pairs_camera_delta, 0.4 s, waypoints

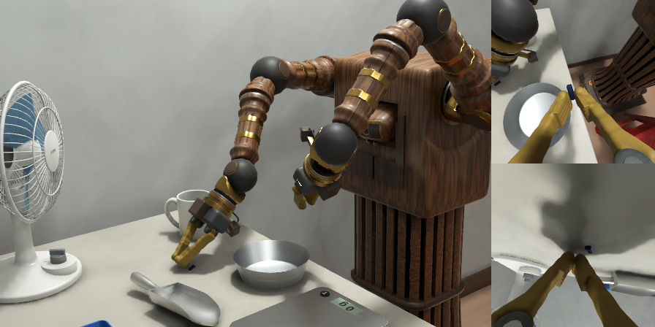R -132 194 1287, -58 80 -14, 51 22 -83, 0. L 117 69 1234, -16 49 86, 85 -37 37, 6. Camera 567, -4 -96 -28

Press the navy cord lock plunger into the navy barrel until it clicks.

R: position x=+10 y=+7 z=-5 rotation rx=-0.4 ry=-8.6 rz=-2.4 | L: position x=+0 y=+0 z=+0 grip=-6
